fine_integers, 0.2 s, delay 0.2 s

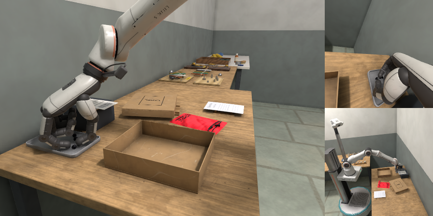R 771 287 5, 0 -2 -100, 49 87 -2, 1, tips 25 50 155, 26 83 155, 9 62 105, -14 57 94, -30 56 85. Base. Camera 303 551 283, 54 -78 -33, -82 -57 1
77120,28690,510,7890,30375,-368,61,2458,5024,15462,2576,8256,15537,903,6172,10535,-1382,5734,9354,-3026,5550,8452,0,0,0

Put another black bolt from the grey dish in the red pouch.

77016,28636,278,7881,30411,-431,0,2458,5567,15459,2635,7652,15647,893,6189,10564,-1398,5725,9292,-2993,5555,8462,-8,-3,-1
